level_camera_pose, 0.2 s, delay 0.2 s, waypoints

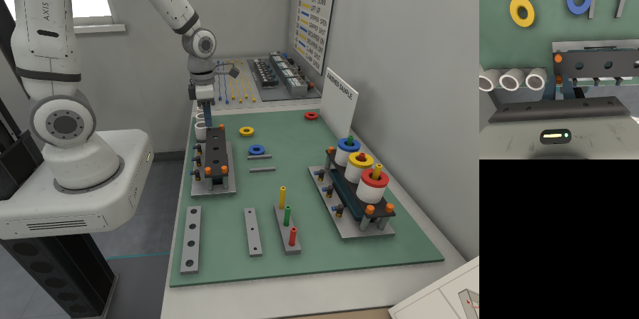R -108 370 702, 0 100 0, 14 0 -99, 13. Base. Camera 1302, -2 59 80, 100 3 0
R473592426500600500514500401013 B500500500

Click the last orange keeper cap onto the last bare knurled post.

R473595426500600500514500401000
